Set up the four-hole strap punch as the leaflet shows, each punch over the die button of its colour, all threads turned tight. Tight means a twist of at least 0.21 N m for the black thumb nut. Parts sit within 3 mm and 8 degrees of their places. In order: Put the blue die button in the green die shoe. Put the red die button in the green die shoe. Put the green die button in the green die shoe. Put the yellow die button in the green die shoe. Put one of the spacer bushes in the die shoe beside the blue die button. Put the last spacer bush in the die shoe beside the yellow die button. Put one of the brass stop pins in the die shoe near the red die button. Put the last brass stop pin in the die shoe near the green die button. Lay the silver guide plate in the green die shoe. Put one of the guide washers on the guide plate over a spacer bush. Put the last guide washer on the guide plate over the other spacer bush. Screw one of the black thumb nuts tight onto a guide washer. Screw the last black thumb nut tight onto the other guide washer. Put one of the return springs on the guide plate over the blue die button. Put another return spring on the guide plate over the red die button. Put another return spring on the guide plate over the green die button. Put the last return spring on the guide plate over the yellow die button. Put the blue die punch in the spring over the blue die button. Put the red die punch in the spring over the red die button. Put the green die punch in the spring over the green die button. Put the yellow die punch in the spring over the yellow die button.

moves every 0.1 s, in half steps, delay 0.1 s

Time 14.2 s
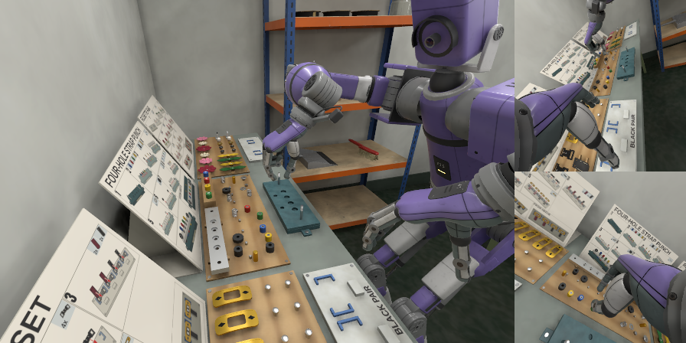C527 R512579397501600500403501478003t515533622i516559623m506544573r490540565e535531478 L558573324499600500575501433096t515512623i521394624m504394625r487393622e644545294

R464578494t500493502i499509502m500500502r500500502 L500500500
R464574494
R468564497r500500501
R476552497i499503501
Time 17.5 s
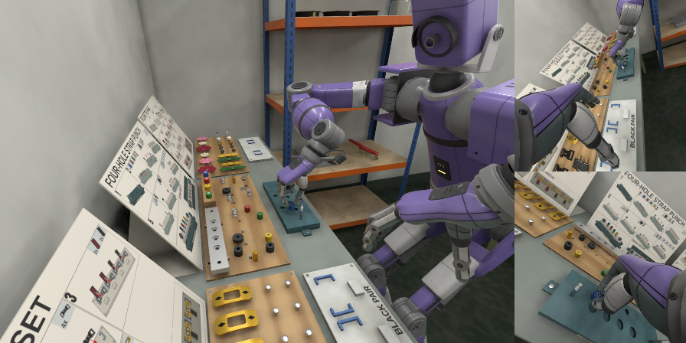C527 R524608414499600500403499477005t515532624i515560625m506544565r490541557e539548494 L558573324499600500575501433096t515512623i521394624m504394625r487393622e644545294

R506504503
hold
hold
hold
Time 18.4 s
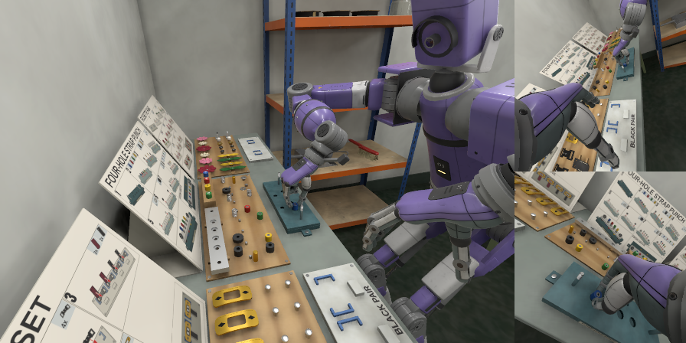C527 R526611416500600500403500477005t515532624i515560625m507544563r489542556e540550496 L558573324499600500575501433096t515512623i521394624m504394625r487393622e644545294

hold
R498500500
hold
hold
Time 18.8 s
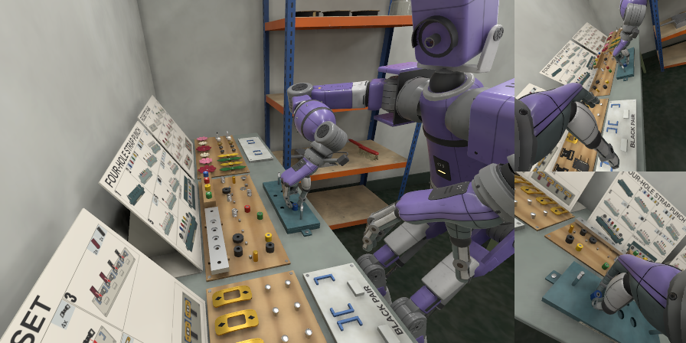C527 R526611416500600500403500477005t515532624i515560625m507544563r489542556e540550496 L558573324499600500575501433096t515512623i521394624m504394625r487393622e644545294

R502500498
hold
R502502500
R500506502
R500508502
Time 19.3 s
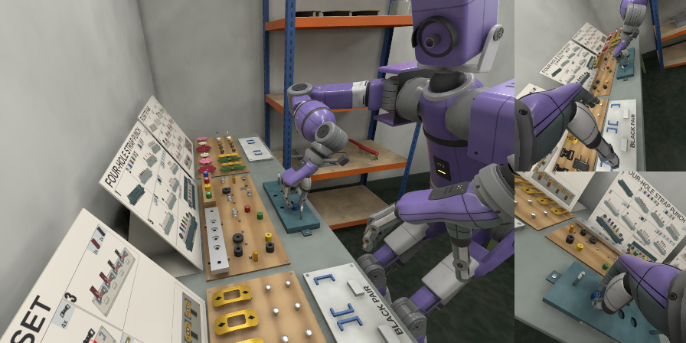C527 R526611416499600500403500477005t515533624i515560625m507544563r489542556e540550496 L558573324499600500575501433096t515512623i521394624m504394625r487393622e644545294

R498506500
hold
hold
Rt501509497i502491497m500501500r500501499
Rt500503499i500497499r500501500
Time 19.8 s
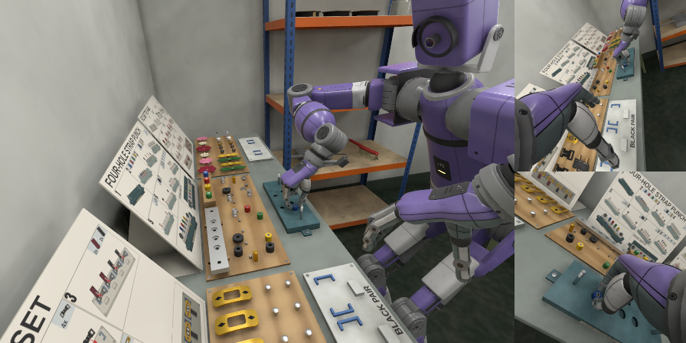C527 R526612416499600500403499477005t515532624i516560625m507544563r489542556e540551496 L558573324499600500575501433096t515512623i521394624m504394625r487393622e644545294

Rt500499500i500501500m500499500r500499500
Rt500499500m500499500r500499501
Rt500498500i500502500
Rt500498500i499503500
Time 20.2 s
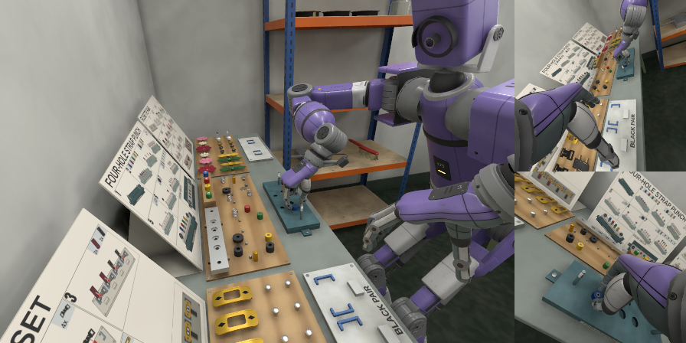C527 R526612416499600500403500477007t515531624i515561625m507544563r489542556e540551496 L558573324499600500575501433096t515512623i521394624m504394625r487393622e644545294

Rt500497500i499504500
Rt500497500i499504500
R500500500t501497500i500504500
R500488500
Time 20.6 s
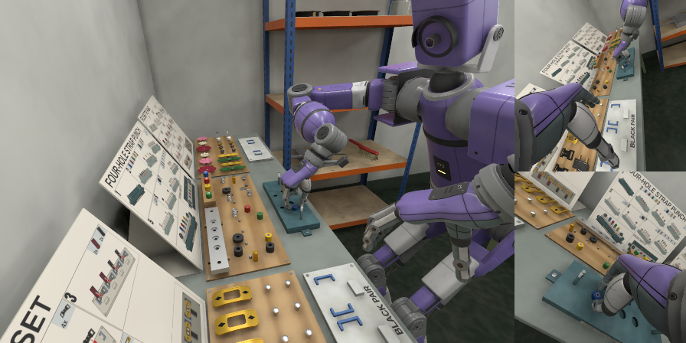C527 R526612416500600500403500477010t515529624i515564625m507544563r489542557e540551496 L558573324499600500575501433096t515512623i521394624m504394625r487393622e644545294

R498472500t501497500i500503500
R486458501t500499500i500501500m500500505r500499504
R468450503500502500500m500499507r500499505
R439462506500504500500t500501500i500499500m500500509r501499505e503468512
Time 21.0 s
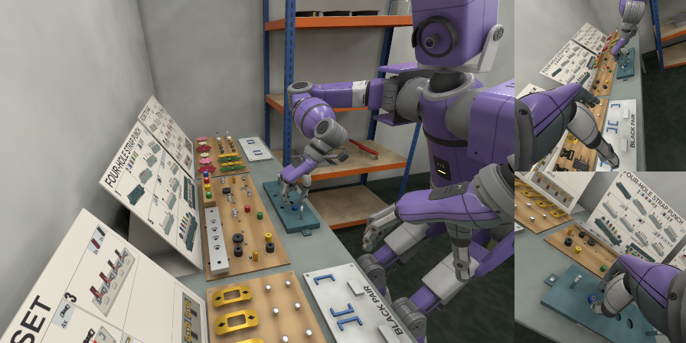C527 R525607416499600500403500477015t515526624i515567625m507544564r489542557e540548496 L558573324499600500575501433096t515512623i521394624m504394625r487393622e644545294

R419484508500504498500r501499505
R405496508500504500500r500499504
R405500508500506500500m500500502r500500503
R415500507498506500500
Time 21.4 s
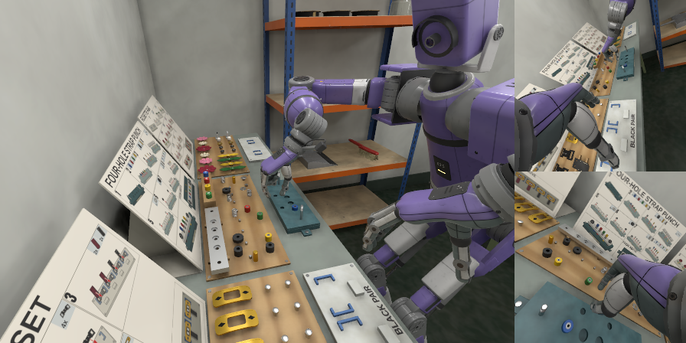C527 R509602418500600500402500480014t516527624i515567625m507544572r490540564e540543498 L558573324499600500575501433096t515512623i521394624m504394625r487393622e644545294

R423498506498506502500r500500501
R441500504500504502500
R457500504500504500500
R478500502500504500500
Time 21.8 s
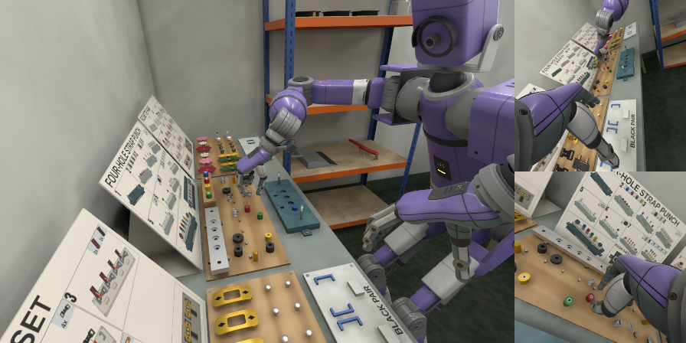C527 R492602419500600500401500484013t516527624i515567625m507543573r490540566e539544496 L558573324499600500575501433096t515512623i521394624m504394625r487393622e644545294

Rm499500501
R500500500
hold
R500502500
R500514500
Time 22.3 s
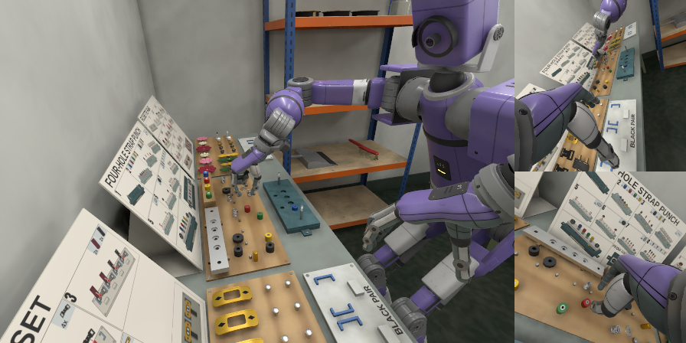C527 R489602419501600500401500485013t516527624i515567625m506543574r490540566e539544495 L558573324499600500575501433096t515512623i521394624m504394625r487393622e644545294

R500528500
R502544498502500502500
R502550498t500501500i500499500
R500546500t499504500i500496500
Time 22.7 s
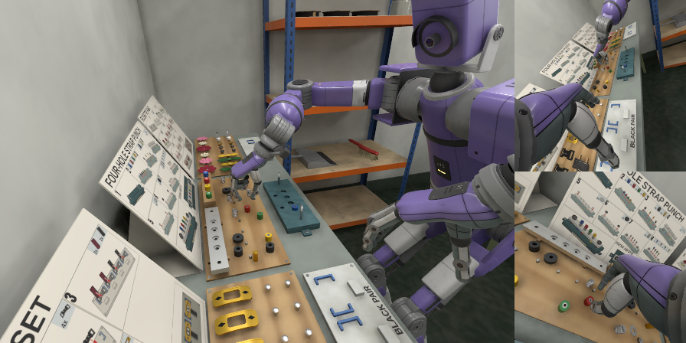C527 R489607419500600500401500485013t516527624i515567625m506543574r490540566e539547494 L558573324499600500575501433096t515512623i521394624m504394625r487393622e644545294

R498530502
R500516500t500504500i500496500
Rt500504500i500496500
Ri500496500
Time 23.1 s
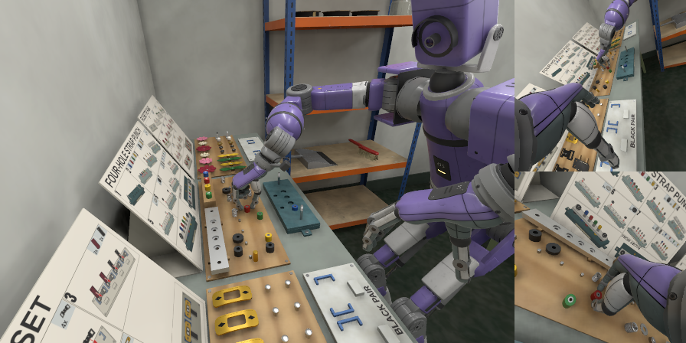C527 R489614419500600500401500485008t515530624i515563625m506543574r490540566e539550493 L558573324499600500575501433096t515512623i521394624m504394625r487393622e644545294

Rt500499500i500497500
Rt500503499i500496499m500500499
Rt501508498i501492498m500500497r500500498
Rt501512496i501490496r500500497
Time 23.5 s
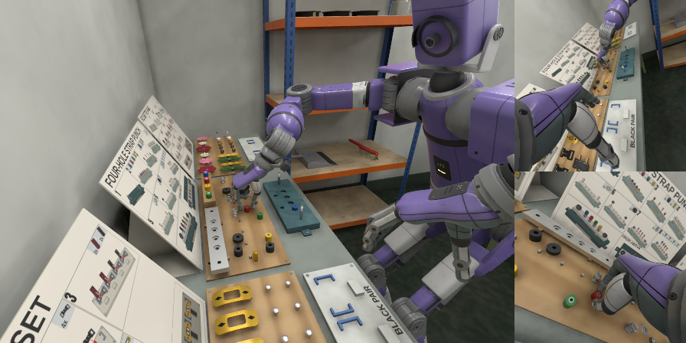C527 R489614419500600500401500485006t515531624i515561626m506543574r490540566e539550493 L558573324499600500575501433096t515512623i521394624m504394625r487393622e644545294

R500498500t501511497m500500497
R502484502t501512497i502489497m500500497r500500497
R508470503m500500497r500500497
R536470506500498500500i502489497m500500497e506478521
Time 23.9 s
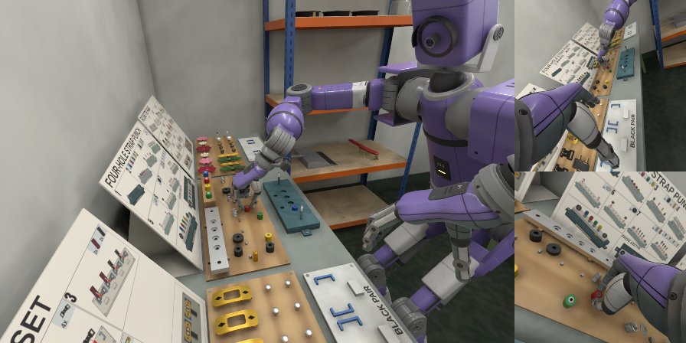C527 R490613419500600500401500485004t515533624i516560625m506543571r490540563e539550493 L558573324499600500575501433096t515512623i521394624m504394625r487393622e644545294

R565478511m500500497r500501497e511482531
R587488515500496500500e514490536
R599496516500494500500m500500497r500501497
R597502516500494498500
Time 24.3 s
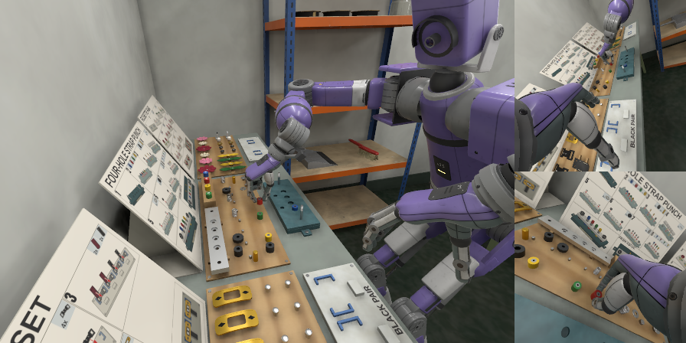C527 R502608421499600500401499483004t515533624i516560626m506544567r490541559e541546499 L558573324499600500575501433096t515512623i521394624m504394625r487393622e644545294

R589502515500494498500m500500497r500501498
R567506511500494498500
R546510507500494498500
R524508503m500501499r500501499
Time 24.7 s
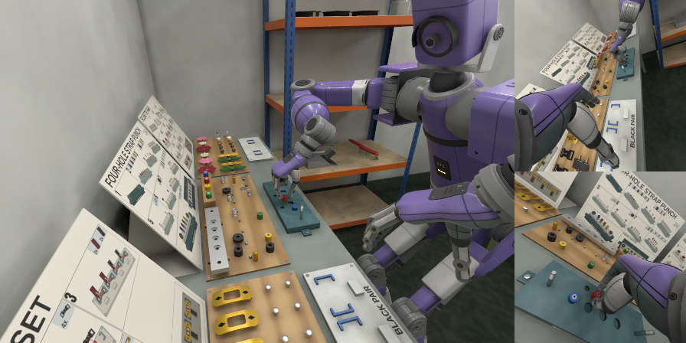C527 R521609424499600500402499479004t515533624i516560626m506544564r490542557e544548505 L558573324499600500575501433096t515512623i521394624m504394625r487393622e644545294

R508504501502498500500
hold
hold
hold
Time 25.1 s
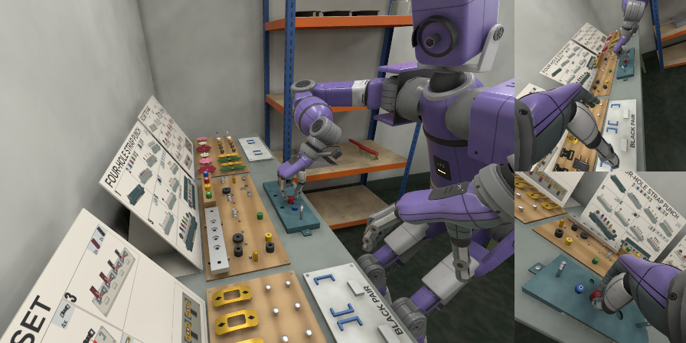C527 R524610424499600501403499477005t515533624i516560626m506545563r490543556e544548505 L558573324499600500575501433096t515512623i521394624m504394625r487393622e644545294

R500502502
R500506502
hold
R500504500
hold
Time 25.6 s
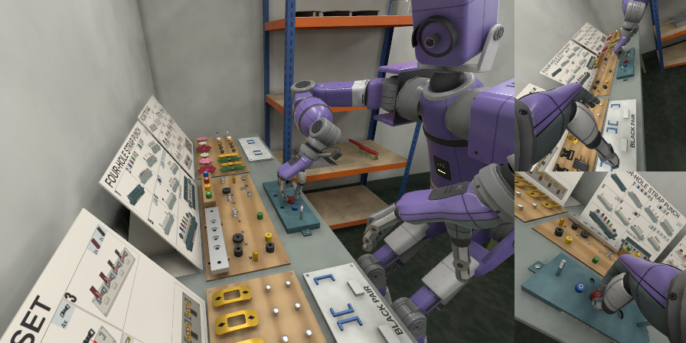C527 R524611425499600501403500477005t515533624i516560626m506545563r490543556e544549505 L558573324499600500575501433096t515512623i521394624m504394625r487393622e644545294

R500502502
hold
R500500500
R500500498
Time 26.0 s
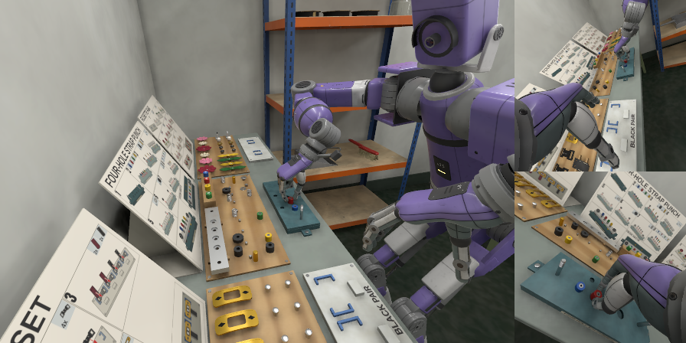C527 R524611425499600500403499477005t515533624i516560626m506545563r490543556e544549505 L558573324499600500575501433096t515512623i521394624m504394625r487393622e644545294

R500500498
hold
R502500500
R502504500
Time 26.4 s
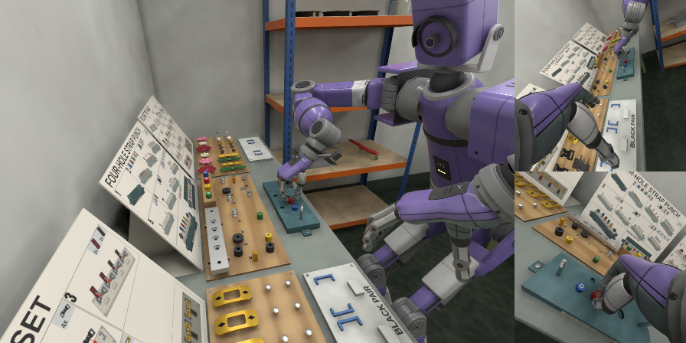C527 R524611425499600501403499477005t515533624i516560626m506545563r490543556e544549505 L558573324499600500575501433096t515512623i521394624m504394625r487393622e644545294

R500508500
R498506500
hold
R500502500
hold
Rt502509497i501492497
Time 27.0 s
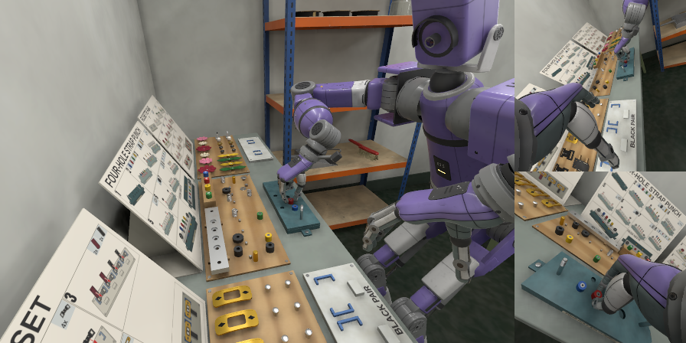C527 R524612425499600500403499477005t515533624i516560626m506545563r490543556e544550505 L558573324499600500575501433096t515512623i521394624m504394625r487393622e644545294

Rt500504499i500497499
Rt500499500i500501500
Rt500499500i500501500
Rt500498500i500502500
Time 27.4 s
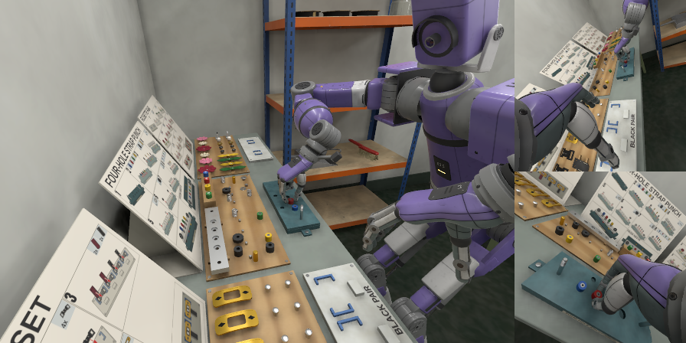C527 R524612424499600500403499477006t515532624i516561625m506545563r490543556e544550505 L558573324499600500575501433096t515512623i521394624m504394625r487393622e644545294

Rt500498500i500503500
Rt500496500i500504500
Rt500496500i500504500
R500500500t500496500i499504500
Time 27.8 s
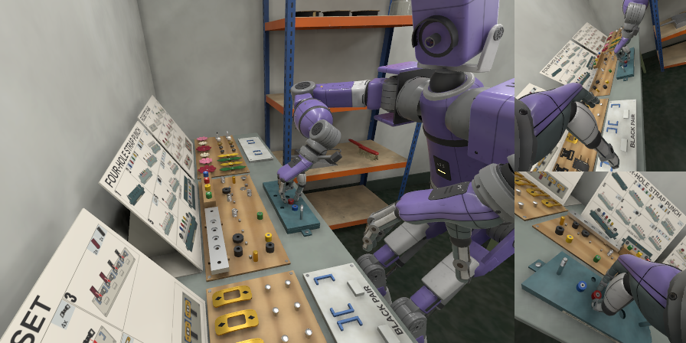C527 R524612425499600500403499477008t515530624i516563625m506545563r490543556e544550505 L558573324499600500575501433096t515512623i521394624m504394625r487393622e644545294

R500486500t500497500
R498470500t500497500i499503500m500499502r500499502
R485456490t500499500i500501500m500499506r500499505
R466450478t500501500m500498507r500497507
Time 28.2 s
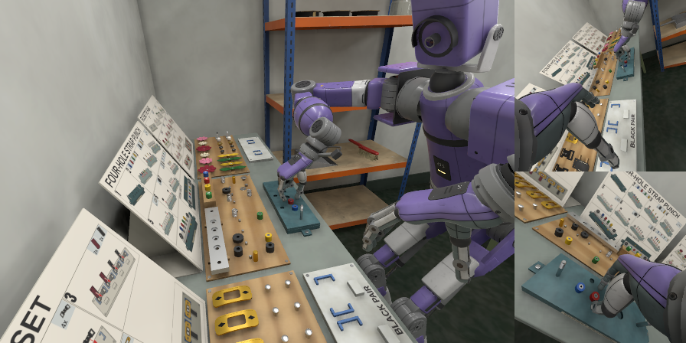C527 R524609425499600500403499477015t515526624i515567625m506544563r490543556e544548505 L558573324499600500575501433096t515512623i521394624m504394625r487393622e644545294

R441462464i500499500m500500504r500498506e483474472
R424484454498500498500m500500502r500499505e479484456
R424498454m500500502e479494454
R428500456m500499503r500500502
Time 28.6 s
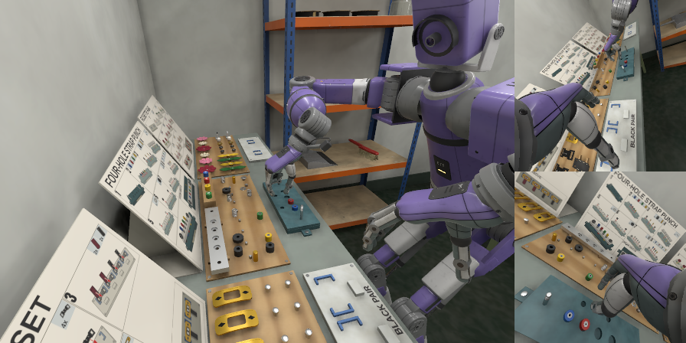C527 R512602418500600500403500477014t515527624i515568625m506543569r490540564e541543499 L558573324499600500575501433096t515512623i521394624m504394625r487393622e644545294

R445498466m500500502
R460498476m500500502r500500501
R479502488m500501502
R492502497
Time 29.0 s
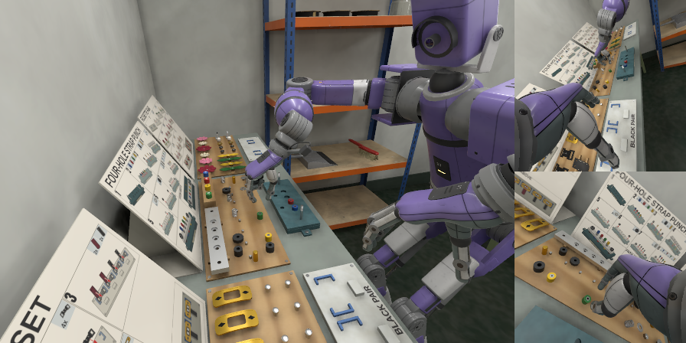C527 R500602410501600500403501477013t515527624i515568625m506542572r490540566e537543491 L558573324499600500575500433096t515512623i521394624m504394625r487393622e644545294

hold
Rm500501501
hold
R502512498
R504528498m500500501
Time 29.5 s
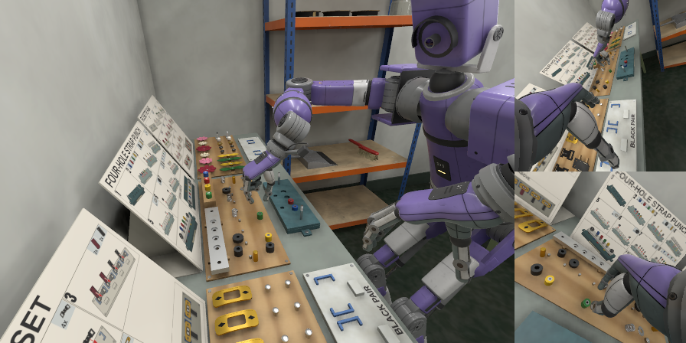C527 R499602410500600500403500477014t515527624i515567625m506543574r490540566e537544490 L558573324499600500575501433096t515512623i521394624m504394625r487393622e644545294

R502544498
R500550500t500501500i500498500
R500544500t500504500i500496500
R502530500i500496500
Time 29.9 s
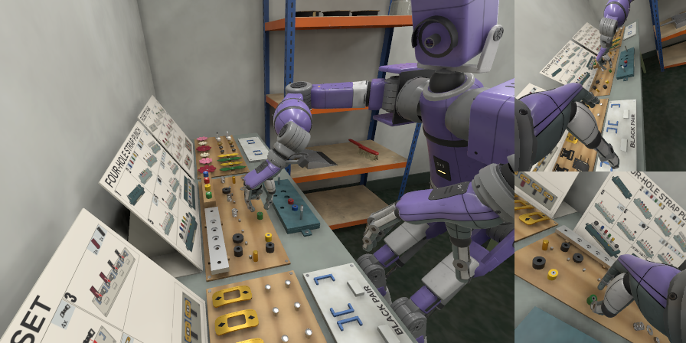C527 R499610410500600500403500477013t515527624i515567625m506543574r490540566e537548489 L558573324499600500575501433096t515512623i521394624m504394625r487393622e644545294

R502516500t500504500i500495500
R500504500t500503500i500495500
Rt500503500i500495500
Rt500501500i500498500
